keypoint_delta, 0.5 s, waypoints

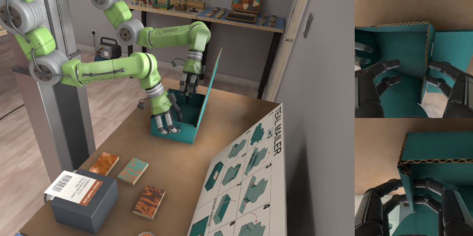R 29 549 705, 47 87 -13, 26 1 97, 4, tips 18 -14 132, 18 5 129, -18 5 127, -18 -15 133. L 75 526 900, -12 90 -42, 24 43 87, 53, tips 18 34 133, 18 -34 134, -18 -34 134, -18 34 133. Base. Camera 593, 4 58 82, 100 -6 0

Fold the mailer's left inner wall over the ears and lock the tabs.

R500501499501501506498501497t501518490i499476473m499475472r498528485 L469499471619477549604525540t500500501i500500500m500500500r500500501 B500500500
